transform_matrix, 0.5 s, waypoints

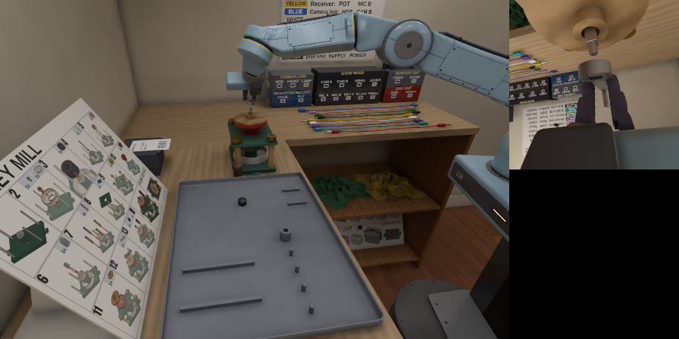R 795 -149 204, 13 -59 -80, 97 23 -1, 15. Camera 710 713 451, 8 -86 -50, -100 -9 0
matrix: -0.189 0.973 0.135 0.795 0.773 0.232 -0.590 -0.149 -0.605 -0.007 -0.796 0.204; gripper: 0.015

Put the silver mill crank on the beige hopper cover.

matrix: -0.190 0.974 0.127 0.795 0.783 0.228 -0.579 -0.148 -0.593 -0.011 -0.805 0.199; gripper: 0.011
